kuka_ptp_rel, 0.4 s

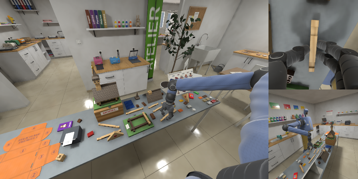R joints 95 64 -119 114 -69 -7 -68, 603 -449 26, -4 -2 -100, -90 -44 4, 13, tips 0 -19 176, 15 16 178, -15 16 178. Torso joints 688. Base. Camera 140 -28 778, 77 -18 -61, -23 -97 0

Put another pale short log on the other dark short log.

PTP_REL {A1 1.76, A2 0.21, A3 -0.42, A4 0.77, A5 -0.88, A6 0.85, A7 0.55}
GRIP(0.0)
SET_thumb({thumb_x 0.0, thumb_y 17.8, thumb_z -9.9})
SET_index({index_x 0.0, index_y -14.3, index_z -6.5})
SET_middle({middle_x 0.0, middle_y -14.3, middle_z -6.5})
SET_torso({t1 1.9})
